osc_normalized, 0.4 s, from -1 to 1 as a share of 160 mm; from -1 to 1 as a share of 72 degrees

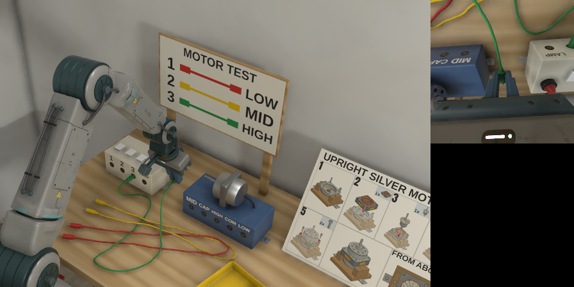R 625 54 874, 32 0 -95, -1 100 -1, 12. Base. Camera -341 -670 1901, 68 42 -60, 56 -83 5

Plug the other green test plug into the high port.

[-0.558, -0.300, 0.005, 0.002, 0.000, -0.003, 1.00, 0.000, 0.000, 0.000]
